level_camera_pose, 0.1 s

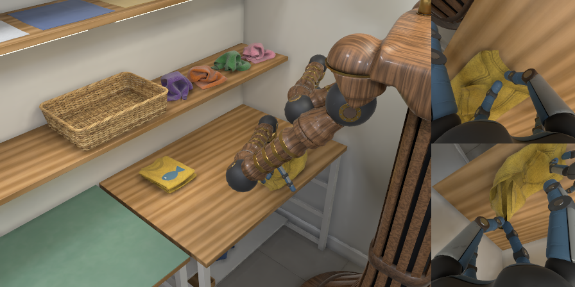R 368 973 1675, -15 98 14, -90 -19 39, 0, tips 0 -9 179, 116 0 177, 2 9 180, -115 0 177. L 194 1178 1484, 0 100 0, -69 0 -72, 13, tips 0 16 179, 146 0 158, 0 -16 178, -146 0 157. Base. Camera 1196, -2 55 83, 100 3 0
R592743669485598514410481539000t500500500i500500500m500500500r500500500 L548794621500600500431500428013t500500500i500500500m500500500r500500500 B500500500

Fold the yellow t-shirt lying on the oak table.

R592744669486598514409481537000t500532475i501500500m499454459 L548795620500600500431500428014i501500500
